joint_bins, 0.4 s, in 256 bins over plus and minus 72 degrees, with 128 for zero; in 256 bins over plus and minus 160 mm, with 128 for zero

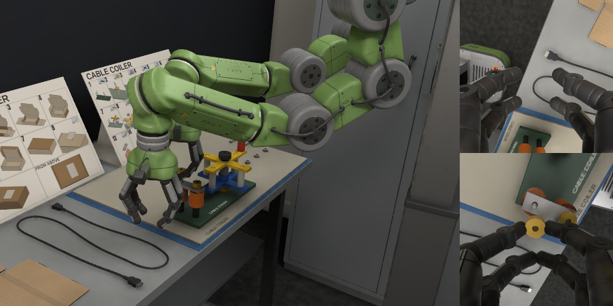R joints -48 31 20 49 137 124 -12, 451 210 148, 0 0 -100, -96 -28 0, 15, tips 18 -16 146, 18 15 146, -18 6 142, -18 -6 142. L joints 40 -19 67 62 125 142 -83, 383 453 177, 1 -1 -100, 98 22 0, 32, tips 19 24 147, 18 -23 146, -18 -24 147, -18 24 146. Torso joints 840. Base. Camera -95 1259 737, 34 -85 -41, -91 -40 7

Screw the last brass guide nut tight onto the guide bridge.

131 125 129 130 128 127 126 1 128 128 128 128 128 128 128 128 128 128 128 128 128 128 128 128 128 128 128 64 128 128 128 128 128 128 128 128 128 128 128 128 128 128 128 128
